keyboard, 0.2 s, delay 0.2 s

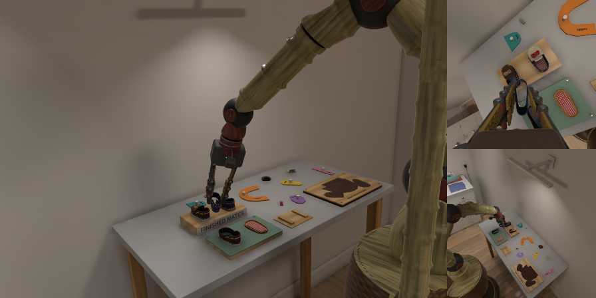R -51 444 973, -28 94 17, 96 26 13, 30. Base. Camera 559, -2 29 96, 100 7 0

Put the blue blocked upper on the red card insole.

> d33 f16 s8 k3 q9 l7 x1
